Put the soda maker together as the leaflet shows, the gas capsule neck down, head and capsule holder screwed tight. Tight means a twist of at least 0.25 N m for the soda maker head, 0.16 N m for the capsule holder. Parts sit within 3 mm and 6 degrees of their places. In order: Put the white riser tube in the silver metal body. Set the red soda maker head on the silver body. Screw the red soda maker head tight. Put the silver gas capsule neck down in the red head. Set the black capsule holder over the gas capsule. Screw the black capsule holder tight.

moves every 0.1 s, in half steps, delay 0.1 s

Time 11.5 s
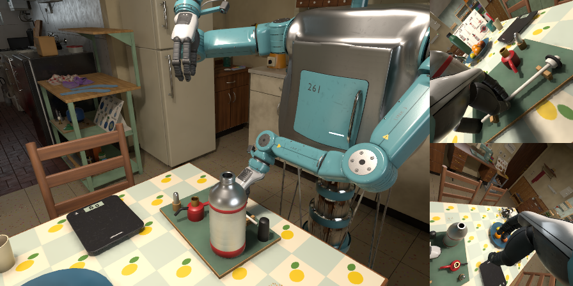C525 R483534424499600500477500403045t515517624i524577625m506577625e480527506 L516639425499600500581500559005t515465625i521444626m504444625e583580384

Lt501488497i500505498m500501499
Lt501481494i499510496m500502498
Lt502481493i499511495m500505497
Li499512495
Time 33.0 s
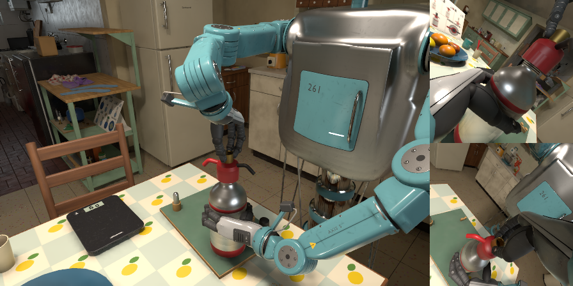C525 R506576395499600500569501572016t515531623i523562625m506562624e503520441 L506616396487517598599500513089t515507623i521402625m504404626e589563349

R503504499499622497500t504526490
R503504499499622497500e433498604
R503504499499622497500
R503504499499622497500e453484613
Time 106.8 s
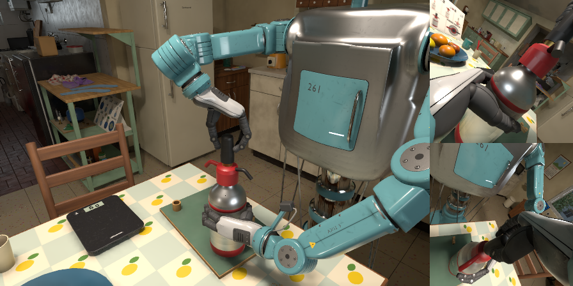C525 R506570395501600500598499481026t515525624i524566625m506566625e486526466 L506616396487517598599500513088t515506624i521402625m503404627e588562350

hold
Rt503534486i498483494m499482492
R501500498499518502500t503532487i498484495m500483493
R501500498499544502500t502529489i498486496m501484494e483494542
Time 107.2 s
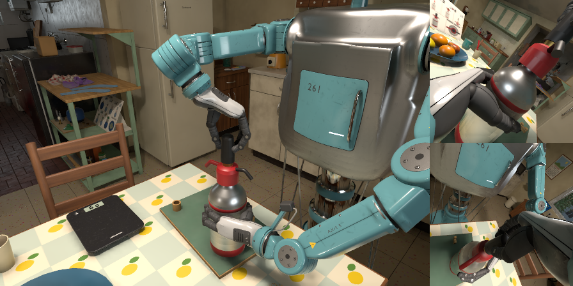C525 R506570395500600501598500480021t516528624i524564625m505565625e486526466 L506616396487517598599500513088t515506624i521402625m503404627e588562349

R499502502500576500500t502522493i498491498m501489496
R499502502500600500500t501515496i498495498m500493497
R500502500500602500500t501511497i498496499m499494498e481470580
R500502500500594500500
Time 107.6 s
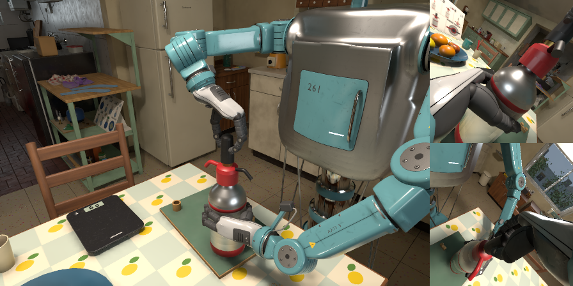C525 R506570395500600501570501429022t515527624i524564625m506565625e482524478 L506616396487517598599500513088t515506624i521402625m503404627e588562350

R500500500500588500500t502511497e495450538
R499500502500584500500t502514496i499494498m500492497
R499502502498584499500t502517495i499493497m500491496e500488507
R500502500498586499500t503520494i499491497m500490496
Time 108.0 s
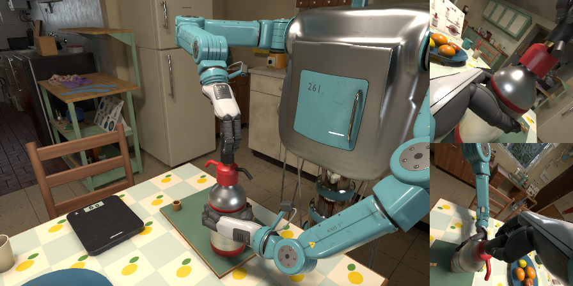C525 R506570395499600501515501401023t515527624i524564625m506565625e480515487 L506616396487517598599500513088t515506624i521402625m503404627e588562350

R498502499501594498500t503522493i498490497m500489495
R498500499501600498500t503526491i498488497m500487495
R500500500502608501500
R500502500502616501500
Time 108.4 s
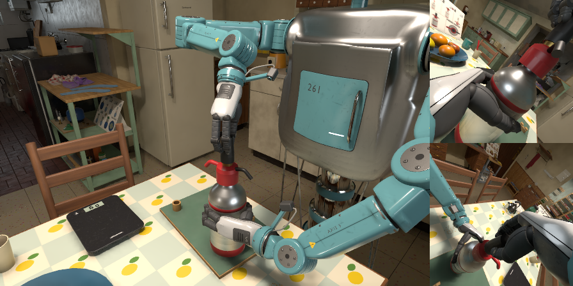C525 R506570395501600500449501414022t515528624i524564625m506565625e481515482 L506616396487517598599500513088t515506624i521402625m503404627e588562349

R500502500502618501500t503524492e536500396
R500502500502618501500t503522493i498490497m499488495e546480395
R502502501503618502500t503520494i498491497m499489496e557452401
R502502501504618501500t503518495i499492498m500490497e568430409
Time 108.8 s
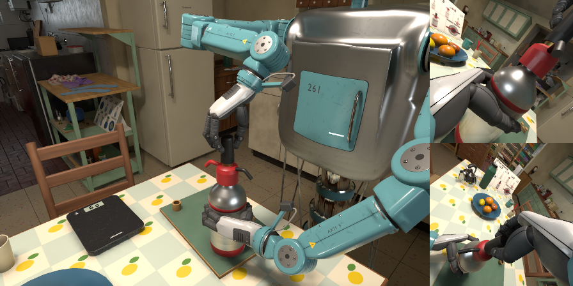C525 R506570395501600499402501482022t515527624i524564625m506565625e488513462 L506616396487517598599500513088t515506624i521402625m503404627e588563349

R501502503503618499500t503517495i499493498m500491497e572438421 Le498496506
R502500501502618501500
R503500499502616501500t502516496m500492497e534544451
R502502501502610501500t501512497i499495499m500494498e529536462
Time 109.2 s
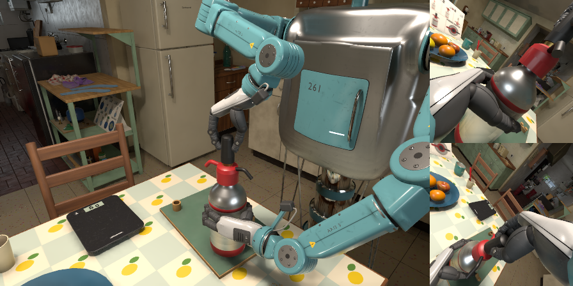C525 R506570395500600500422500563022t516527624i524564625m506565625e501504446 L506616396487517598599500513088t515506624i521402625m503404627e588562350

R503504502503586499500t500504499i500498499m500498499e543474466
R504502501500562500500t500499500i500501500m500501500e560430469 Le497498501
R501502498497540501500i500501500m500501500e552440478
R498500499t500498500i500502500m500502500
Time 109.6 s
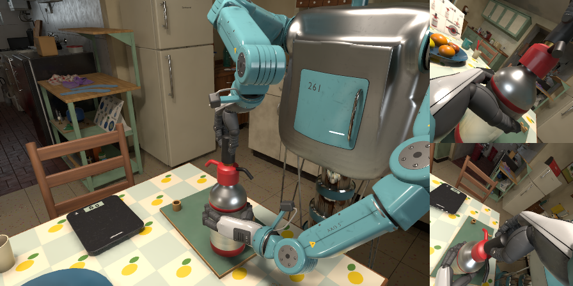C525 R506570395500600501469499595025t516526624i524566625m506566625e510501438 L506616396487517598599500513088t515506624i521402625m503404627e588562350

Rt500498500i500502500m500503500
R499500502501500498500t500495500i499506500m500506500
R500500500t500494500i499508500m500507500
hold
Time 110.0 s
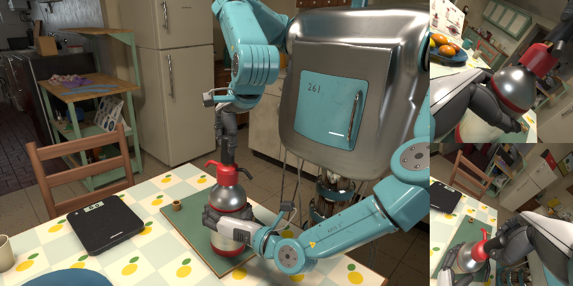C525 R506570395501600501473500596033t516522624i524570625m507570625e513498437 L506616396487517598599500513088t515506624i521402625m503404627e588562349

Ri500503500m500503500
R500500500499494502500
R498500499499474502500e488502506
R497500498499448502500e474506516
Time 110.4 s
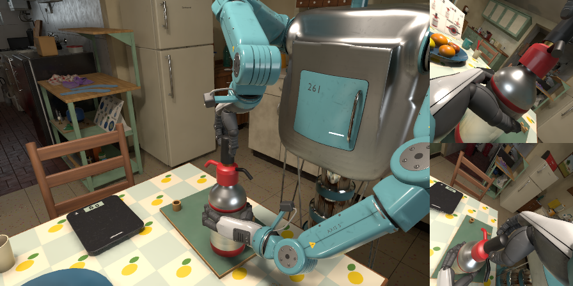C525 R506570395500600500470500595041t515519624i524575625m507574625e513498437 L506616396487517598599500513088t515506624i521402625m503404627e588562349

R498502499500418500500e454518531
R500502500500396500500e439532543
R499504497500386500500
R497508498499384502500 Lt500466501i500527502m500514499
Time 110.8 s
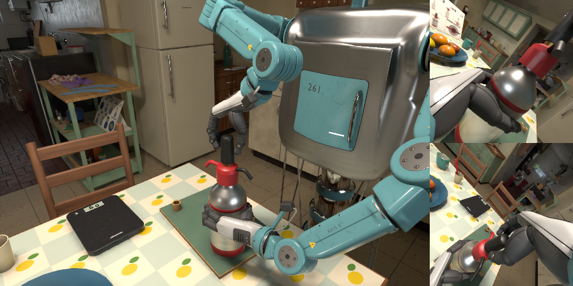C525 R506571395500600500419500559041t515519624i524575625m507575625e504502443 L506616396487517598599500513088t515506624i521402625m503404627e588562350

R500512500500384500500
R502514501500384500500
R500514500500386500500
R500512500500386500500
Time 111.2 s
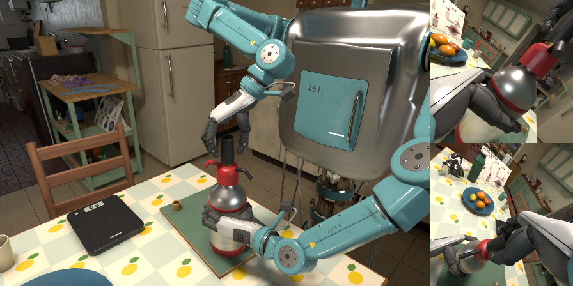C525 R506573395499600500403499477041t515519624i524575625m507575625e495499455 L506616396487517598599500513088t515506624i521402625m504404627e588562349

R499508502501384498500e457500597
R499504502501386498500e464498597
R497500501498394499500
R497500501498404499500
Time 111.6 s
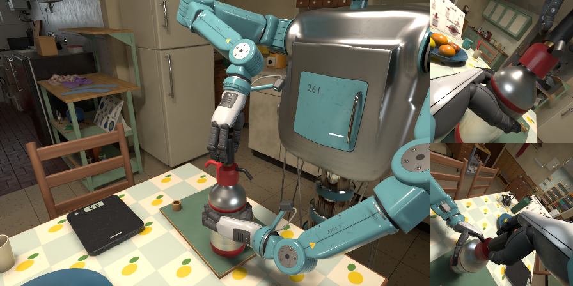C525 R506574395499600501451500413041t515519624i524575625m507575625e486499474 L506616396487517598599500513088t515506624i521402625m504404627e588562349

R497500501501416498500e496488534
R497498498501428498500
R497498498498438499500
R497500498498440499500e486542513
